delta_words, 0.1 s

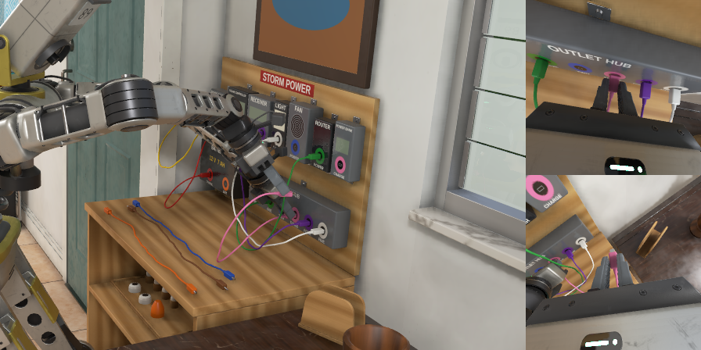R 74 433 1465, 64 76 8, 12 0 -99, 14. L 103 562 1687, 54 77 33, 52 0 -86, 17. Base. Camera 665, 2 27 96, 100 -7 0

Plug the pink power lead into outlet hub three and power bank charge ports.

R left 13 up 1 near 9 tipaway 0 close 14 L right 6 up 1 away 4 tipaway 1 tipright 1 open 13 B500500500
